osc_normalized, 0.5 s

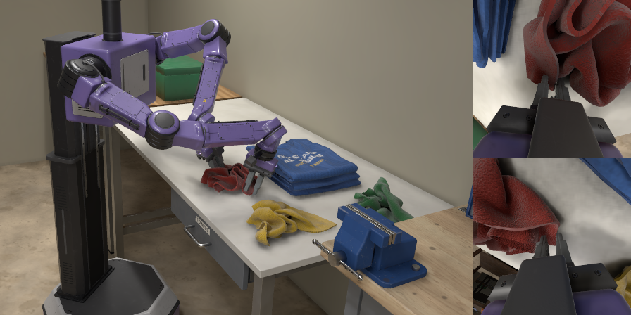R 568 -69 819, -25 1 -97, 97 -4 -25, 18. L 419 34 829, 18 40 -90, -37 -82 -44, 18. Base. Camera 930 -1586 1546, -25 90 -37, 96 28 5

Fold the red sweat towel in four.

[-0.035, 0.003, -0.007, 0.000, 0.004, 0.008, 0.88, 0.014, 0.025, -0.005, -0.001, 0.002, 0.003, 0.87, 0.000, 0.000, 0.000]
